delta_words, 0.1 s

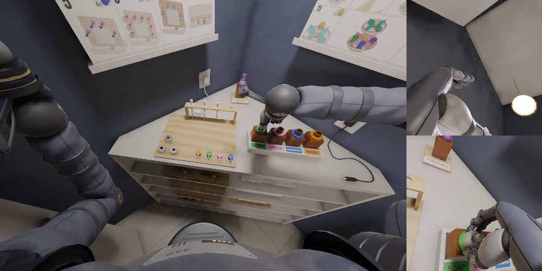R 233 405 369, -1 100 1, 57 0 82, 25, tips 15 26 124, 24 66 125, 6 67 125, -10 42 57, -22 42 51. L -232 -42 208, 62 -70 35, 67 71 23, 96, tips 15 12 123, 21 -106 124, 4 -106 125, -13 -107 122, -28 -104 102. Camera 1393, 0 78 62, 100 0 0

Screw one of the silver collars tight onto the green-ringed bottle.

R right 0 cw 7 close 16t504531489i498485495m499483494r499502499l500500500 L right 0
